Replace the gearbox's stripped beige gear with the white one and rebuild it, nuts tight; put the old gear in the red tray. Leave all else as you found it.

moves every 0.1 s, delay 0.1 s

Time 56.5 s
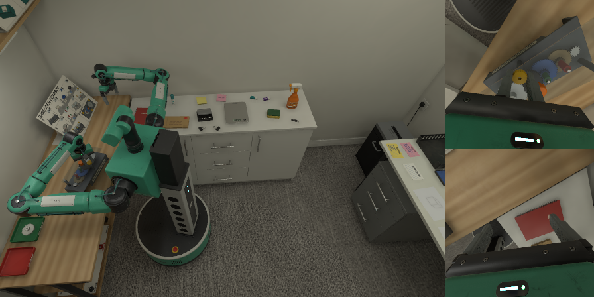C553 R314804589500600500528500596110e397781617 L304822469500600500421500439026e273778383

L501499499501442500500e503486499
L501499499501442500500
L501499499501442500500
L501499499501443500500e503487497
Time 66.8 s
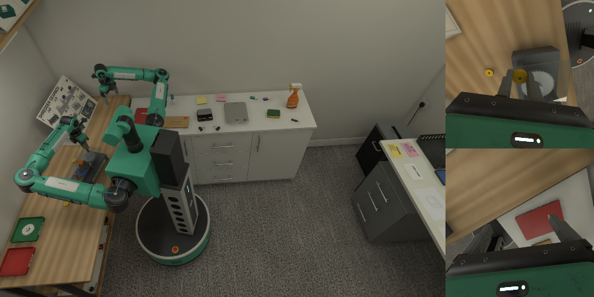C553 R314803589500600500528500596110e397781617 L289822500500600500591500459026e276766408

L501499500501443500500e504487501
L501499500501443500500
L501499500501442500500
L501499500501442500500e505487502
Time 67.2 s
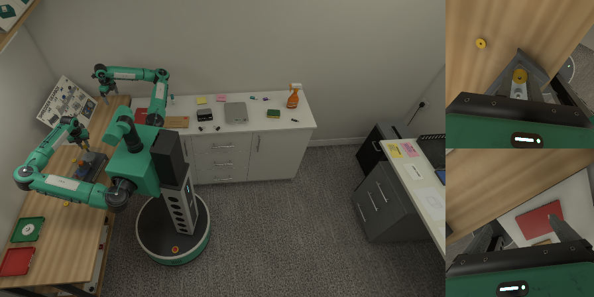C553 R314804589500600500528500596110e397781617 L289822500500600500592500540026e278760408

L501499500501443500500
L501499500501443500500e507484502
L501499500501442500500
L501499500501443500500e508483503
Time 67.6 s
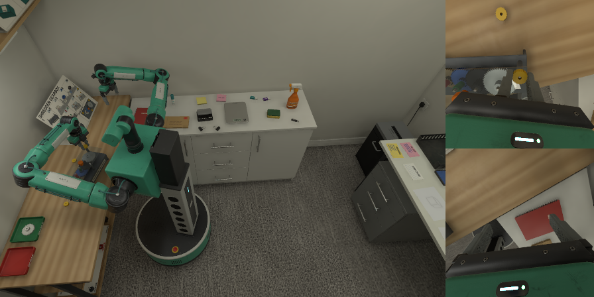C553 R314804589500600500528500596110e397781617 L289822500500600500532500595026e280754408

L501499499501442501500
L501499499501442501500
L501499499501447500500e508484504
L501499499501466500500
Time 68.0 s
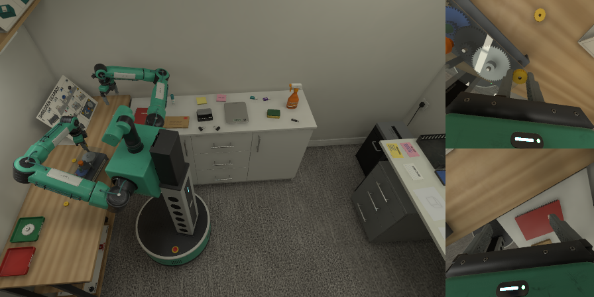C553 R314804589500600500528500596110e397781617 L289822500500600500451500587026e283747409

hold
hold
hold
L501499499501500501510
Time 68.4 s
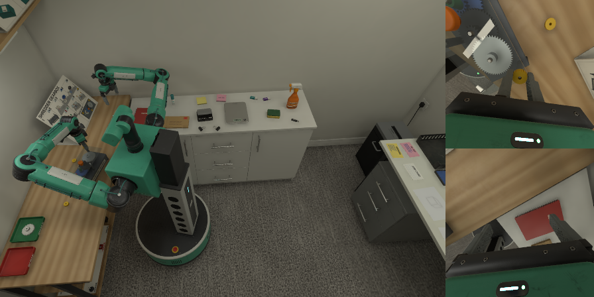C553 R314804589500600500528500596110e397781617 L289822500500600500435500576026e285743410

L501499499501500501508
L500499499500504500500
L500499499500523500500
L500499499500543500500
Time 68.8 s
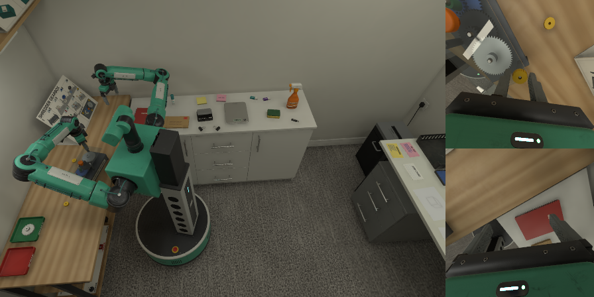C553 R314803589500600500528500596110e397781617 L289822500500600500439500579034e285743410

L501499498500553500500e491518498
L501499498500555500500
L501499499500556501500e493517500
L501500499499556500500
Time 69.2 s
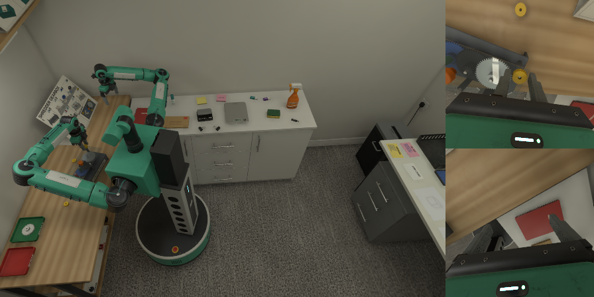C553 R314804589500600500528500596110e397781617 L289822500500600500510500599034e281750408

L501500499499556500500e493517501
L500499499500556500500
L500499499500556500500e494516499
L501500499500556500500
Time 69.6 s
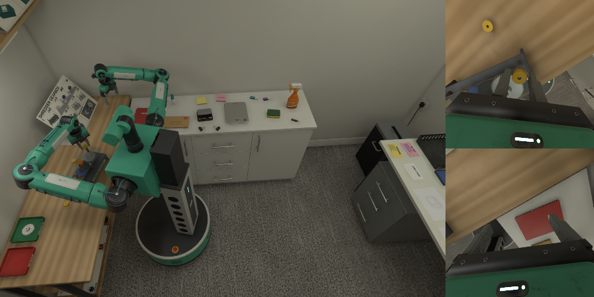C553 R314804589500600500528500596110e397781617 L289822500500600500580500561034e279757408

L501499499500555501500e496513501
L501499499500556501500
L501499498500556501500e497511501
L501500499499556500500
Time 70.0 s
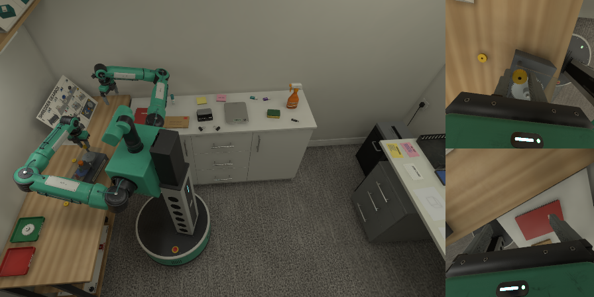C553 R314804589500600500528500596110e397781617 L289822500500600500599500485034e277763408

L501499499499556500500
L501499499500557500500e497512502
L500499498500556500500
L501499499500556501500
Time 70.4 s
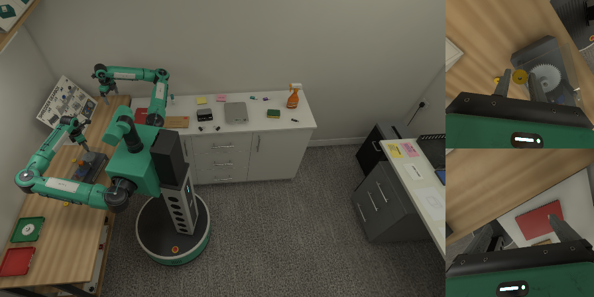C553 R314804589500600500528500596110e397781617 L288822500500600500556500417034e275768408

L501500499500556501500e498510502
L501499499500556500500
L501499499500556500500
L501500499500556500500e499508502
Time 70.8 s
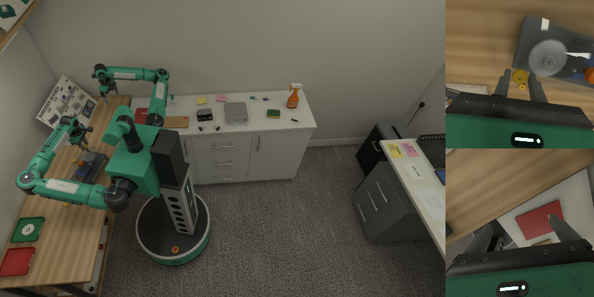C553 R314804589500600500528500596110e397781617 L289822500500600500479500402034e274772408

L501499499500556500500
L501499499500553500500
L501499499500540501500
L500499498500525501466
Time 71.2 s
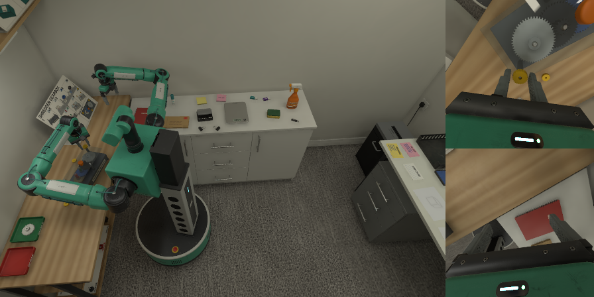C553 R314804589500600500528500596110e397781617 L289822500500600500417500445034e274776409

L501499499500512500500
L501499499
hold
L501499499500496500500e500498499
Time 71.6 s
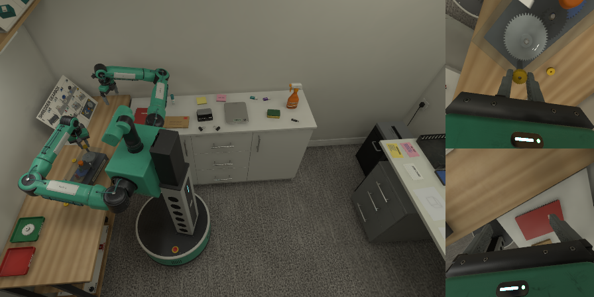C553 R314804589500600500528500596110e397781617 L289822500500600500409500459026e274777409

L501499499501477500500e501494500
L501499499501456500500
L501499499501445500500
L501499499501442500500e501493499
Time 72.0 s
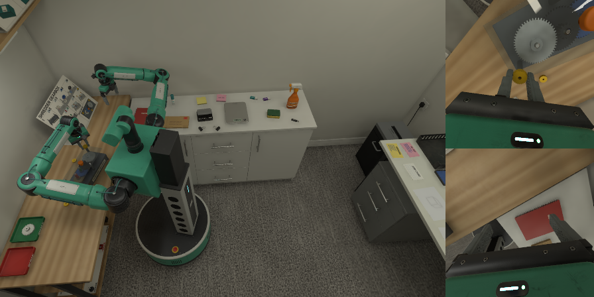C553 R314804589500600500528500596110e397781617 L289822500500600500434500425026e274775409

L501499499501442500500
L501499499501443500500e502490501
L501499499501443500500
L501499499501443500500e502491499
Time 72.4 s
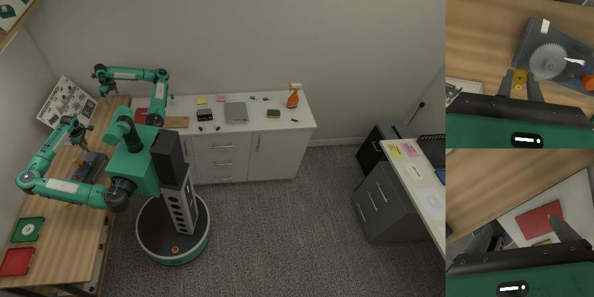C553 R314804589500600500528500596110e397781617 L289822500500600499511500401026e275771408

L501499499501442500500
L501499499501442500500e502490499
L501499499501442500500
L501499499501443500500e503488500
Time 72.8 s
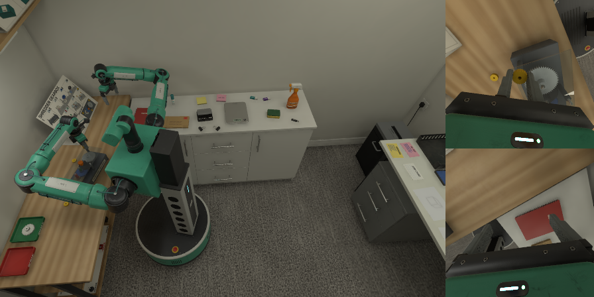C553 R314803589500600500528500596110e397781617 L289822500500600500581500441026e276767408

L501499499501443500500
L501499499501442500500e504487501
L501499499500442500500
L501499499500443500500e505486502
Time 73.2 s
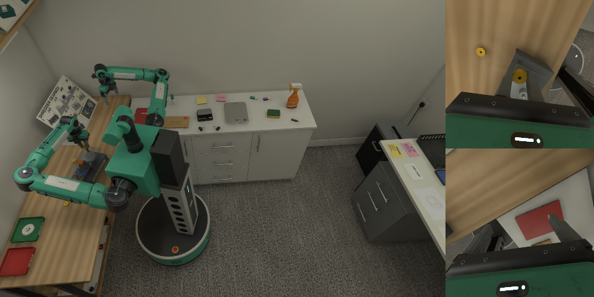C553 R314804589500600500528500596110e397781617 L289822500500600500598500521026e277762408

L501499499500443500500
L501499499501442500500
L501499499501442500500e506485503
L501499499501443500500
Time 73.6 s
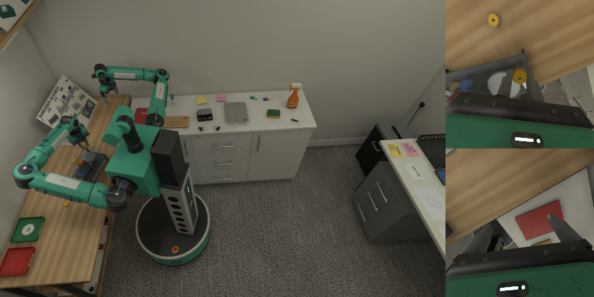C553 R314804589500600500528500596110e397781617 L289822500500600500551500586026e279756408

L501499499501442500500e508483503
L501499499501443500500
L501499499501443500500e509483504
L501499499501446500500
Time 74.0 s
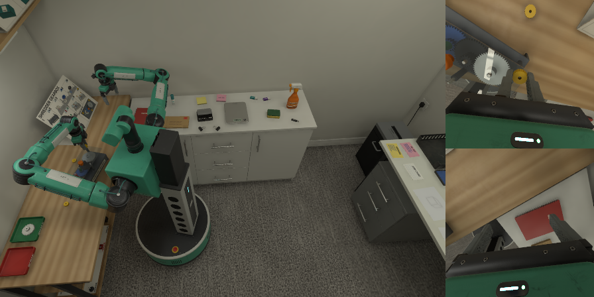C553 R314804589500600500528500596110e397781617 L289822500500600500471500596026e282749409

L501499499501465500500
hold
hold
hold
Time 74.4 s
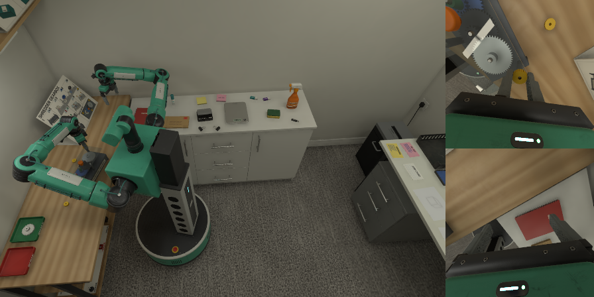C553 R314804589500600500528500596110e397781617 L289822500500600500435500576026e285744409

L501499499500500500510
L501499499500500500508
hold
hold
L500500499500512501500
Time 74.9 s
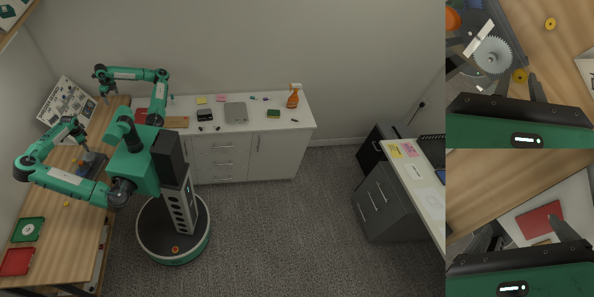C553 R314804589500600500528500596110e397781617 L289822500500600500435500576034e285744410

L501500499500534501500e494511499
L501499499500550500500
L501499499500555500500e491518498
L500499499500555500500
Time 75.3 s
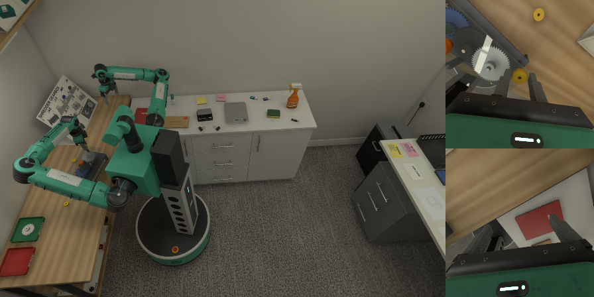C553 R314804589500600500528500596110e397781617 L289822500500600500471500596034e283748409

L501499499500556500500e493516500
L501499499500556500500
L501499498500556500500
L500500498500556500500e494517501
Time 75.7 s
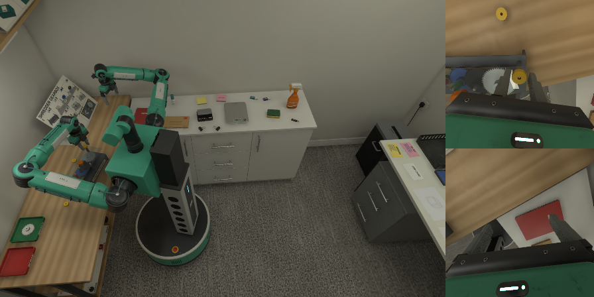C553 R314804589500600500528500596110e397781617 L289822500500600501549499587034e279755408

L500500499500556501500
L501499499500556501500
L502499499499556501500e496513502
L501499499499556500500
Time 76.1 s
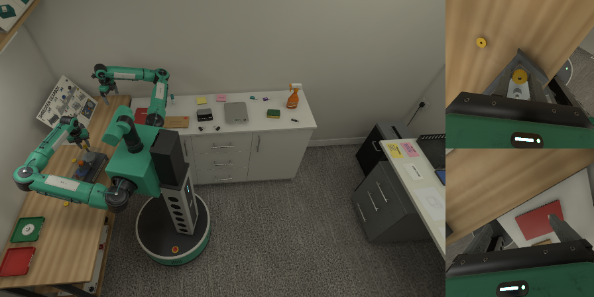C553 R314804589500600500528500596110e397781617 L289822500500600501597500524034e277762407

L501499499500556500500e497512503
L500500499500555500500
L501499499500556501500
L501499499500556501500e498510502
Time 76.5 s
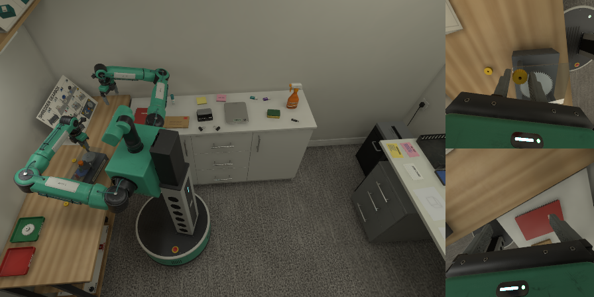C553 R314804589500600500528500596110e397781617 L288822500500600500585500447034e276767408

L501499499500556500500
L501499498500556500500
L501500499500556500500e498510502
L500499499500555501500
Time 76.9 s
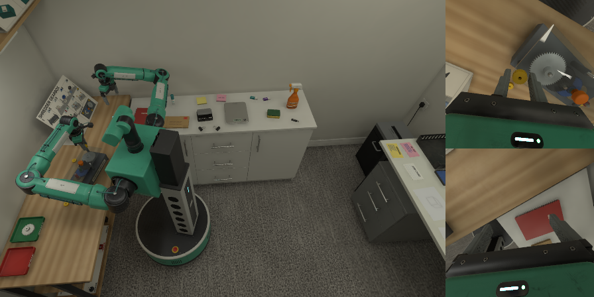C553 R314804589500600500528500596110e397781617 L289822500500600500519500402034e275772408

L501499499500556501500
L501499499500556501500e499508502
L501499499500556500500
L501499498500548500500
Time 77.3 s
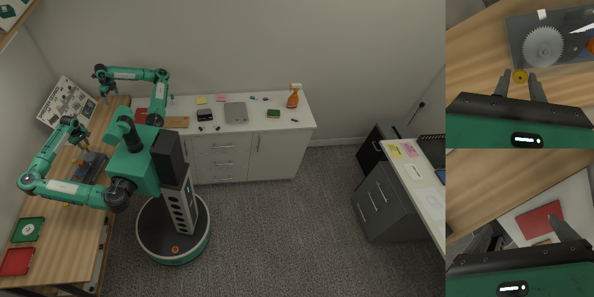C553 R314804589500600500528500596110e397781617 L289822500500600500442500418034e274775408

L501500498500532500500
L500499499500517501466
L501499499500507500500
L501499499
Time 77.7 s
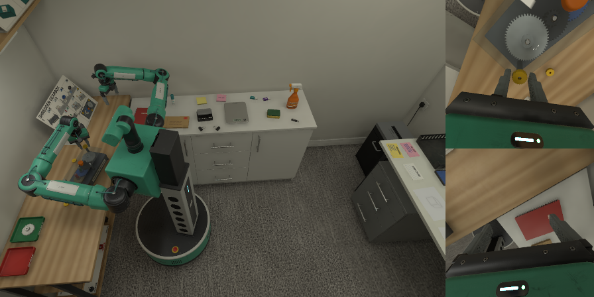C553 R314804589500600500528500596110e397781617 L289822500500600500410500457032e274777409

hold
L501499499500487500500e501494502
L501499499500465500500
L501499499501449500500
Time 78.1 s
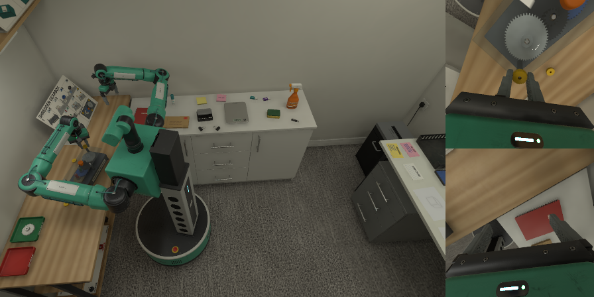C553 R314803589500600500528500596110e397781617 L289822500500600500412500453026e274776409

L501499499501444500500e501494499
L501499499501443500500
L501499499501442500500e502490501
L501499499501442500500
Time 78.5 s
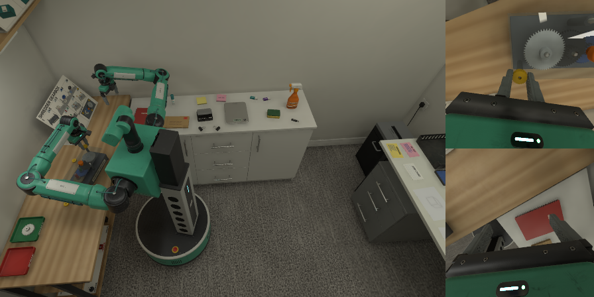C553 R314804589500600500528500596110e397781617 L289822500500600500470500405026e274773408

L501499499501442500500
L501499499501443500500e502491500
L501499499501442500500
L501499499501443500500e503488500
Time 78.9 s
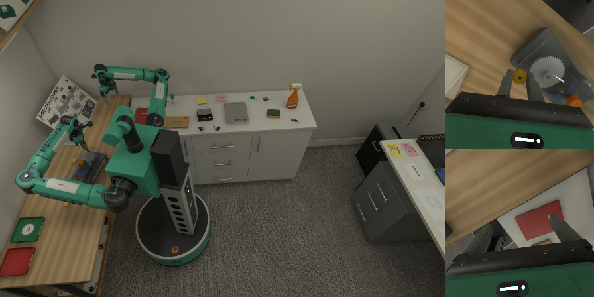C553 R314804589500600500528500596110e397781617 L289822500500600499551499414026e275769408

L501499499501443500500
L501499499501443500500
L501499499501443500500e503489501
L501499499501442500500
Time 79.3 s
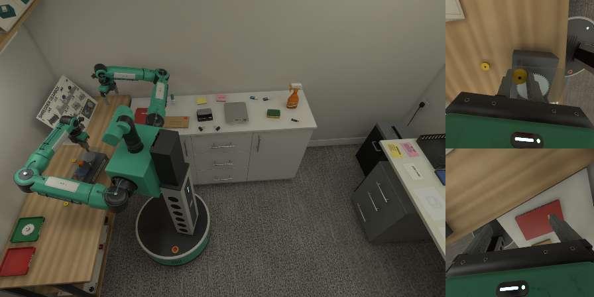C553 R314804589500600500528500596110e397781617 L289822500500600500598500479026e276765408

L501499499500442500500e505486502
L501499499500443500500
L501499499500443500500
L501499499500442500500e506484503
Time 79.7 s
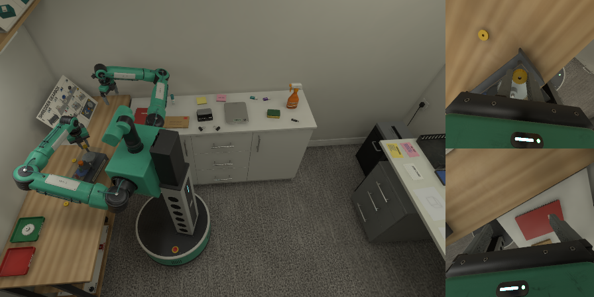C553 R314804589500600500528500596110e397782617 L289822500500600500581500558026e278759408

L501499499501443500500
L501499499501442500500
L501499499501443500500e507485503
L501499499501443500500
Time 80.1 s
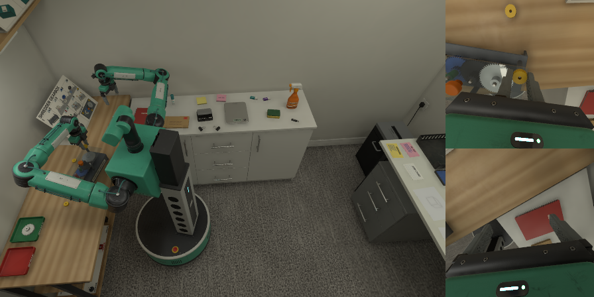C553 R314804589500600500528500596110e397781617 L289822500500600500511500599026e281752408

L501499499501442500500e509482505
L501499499501455500500
L501499499500477501500
hold
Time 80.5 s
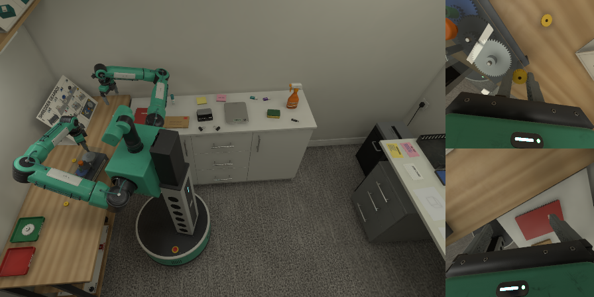C553 R314803589500600500528500596110e397781617 L289822500500600500439500579026e284745409

hold
hold
L501499499501500500510
L501499499501500500508
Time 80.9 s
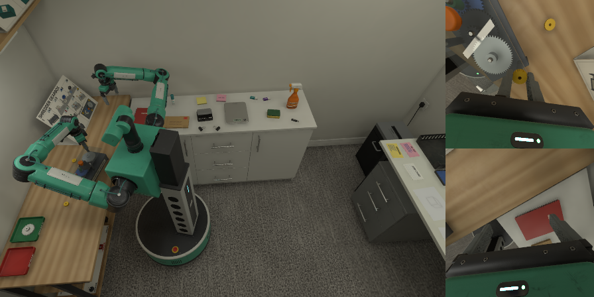C553 R314804589500600500528500596110e397781617 L289822500500600499434500576026e284745410

hold
hold
L501499499500513500500
L501499499500534500500e494512500
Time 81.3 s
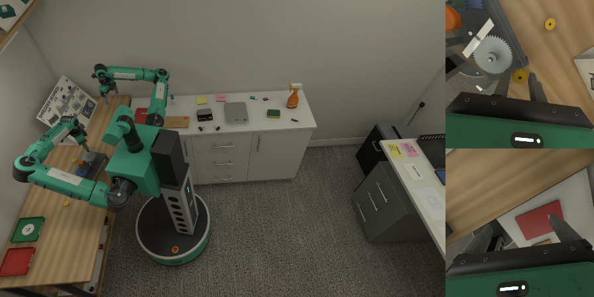C553 R314804589500600500528500596110e397781617 L289822500500600500436500577034e284745409

L500500499500549500500
L500500498500555501500e492518499
L500499499500556501500
L501499499500556500500
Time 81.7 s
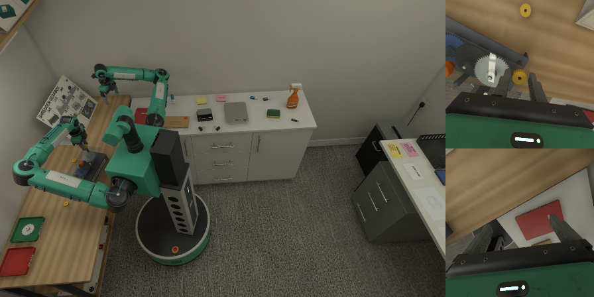C553 R314804589500600500528500596110e397781617 L289822500500600500500500600034e281750408

L501500499499556500500e493517500
L501500499500556500500
L501499499500556500500e495514501
L501499498500556500500
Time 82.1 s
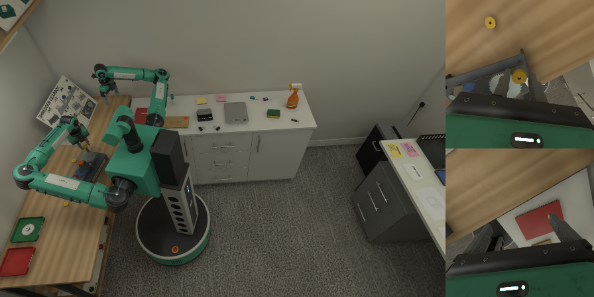C553 R314804589500600500528500596110e397781617 L289822500500600501573499568034e279757408

L501499499500556501500
L501499499500556501500e496513502
L501499499499556501500
L501499499499556501500
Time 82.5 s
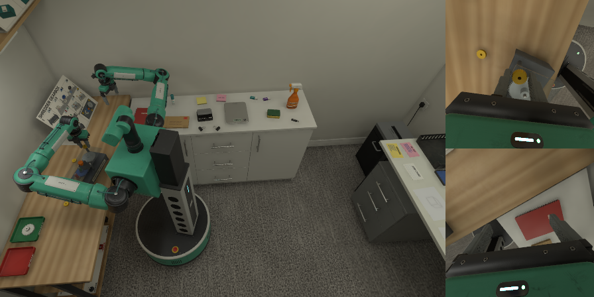C553 R314804589500600500528500596110e397781617 L289822500500600501600500494034e276763407

L501500499500556500500e497512502
L500499499500556500500
L500499498500556500500
L501500499500556500500e498511502
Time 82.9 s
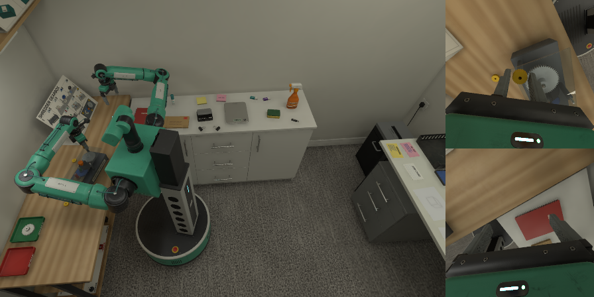C553 R314804589500600500528500596110e397781617 L288822500500600500565500424034e275768408

L501500499500556501500
L501499499500556501500
L501499499500556500500e499508503
L501499499500556500500
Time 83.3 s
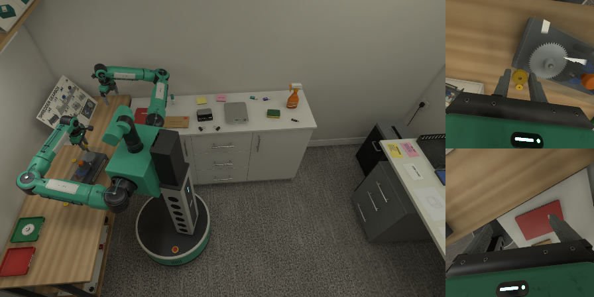C553 R314804589500600500528500596110e397781617 L289822500500600500489500401034e274773408

L501499499500556501500
L501499498500556501500
L500499498500547500500e499506502
L500499499500532500500
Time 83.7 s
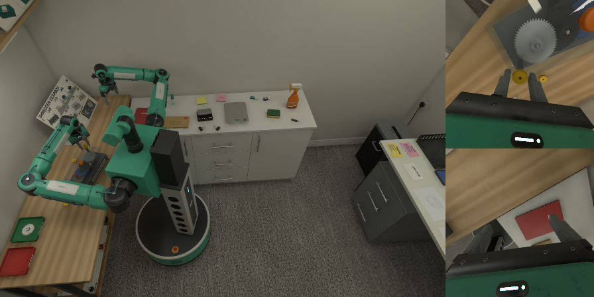C553 R314804589500600500528500596110e397782617 L289822500500600500421500439034e274776409

L501499499500518500466
hold
hold
hold
